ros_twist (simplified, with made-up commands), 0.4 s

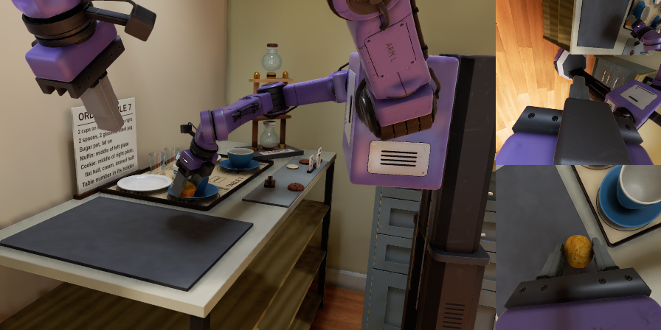R 535 -86 90, 43 -24 -87, -48 -88 0, 51. L 458 481 368, -7 -53 -85, -22 -82 53, 0. Base. Camera 201 1000 464, 15 -95 -26, -99 -16 2

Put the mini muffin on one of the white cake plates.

right_twist: {linear: {x: 0.165, y: -0.181, z: 0.000}, angular: {x: -0.01, y: 0.00, z: 0.16}}
right_gripper: {position: 0.050}
left_twist: {linear: {x: 0.000, y: 0.000, z: 0.000}, angular: {x: 0.00, y: 0.00, z: 0.00}}
left_gripper: {position: 0.000}
cmd_vel: {linear: {x: 0.000, y: 0.000}, angular: {z: 0.000}}
